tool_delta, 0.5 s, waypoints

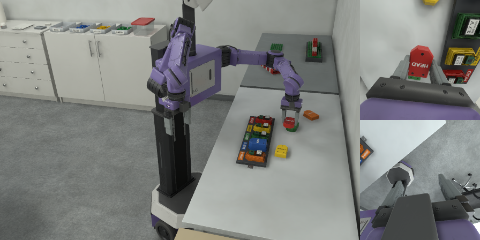R -41 709 1240, 0 100 0, -67 0 -74, 94. L 508 914 1599, 1 100 -1, -89 1 45, 51. Base. Camera 1778, -2 48 88, 100 5 0

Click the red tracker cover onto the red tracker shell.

R500500500500500500500 L447611499499501620490 B500500500
